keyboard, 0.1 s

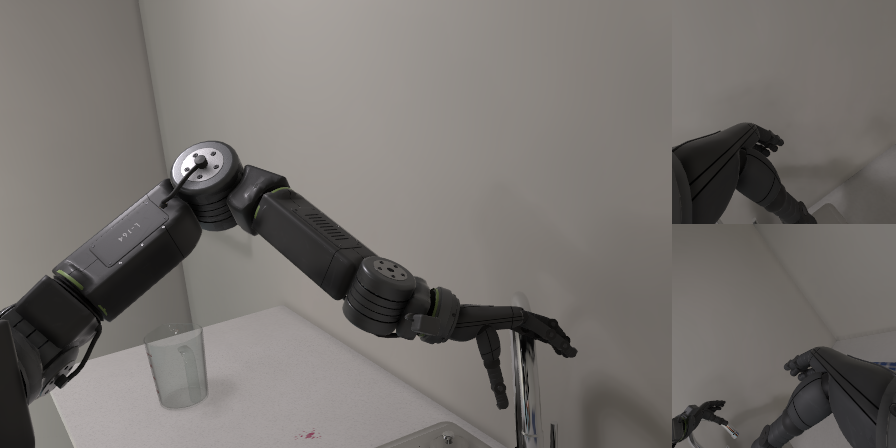R -87 357 515, 50 14 86, 87 -5 -50, 81, tips 13 -10 103, 18 89 104, 3 90 105, -11 90 102, -24 88 86. L 182 422 839, 47 86 -22, -86 38 -35, 81, tips 13 10 103, 18 -90 104, 4 -90 105, -10 -90 102, -22 -89 85. Camera 733, -3 25 97, 99 11 0

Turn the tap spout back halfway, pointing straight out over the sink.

L> a18 f2 w9 i1 q2 j1
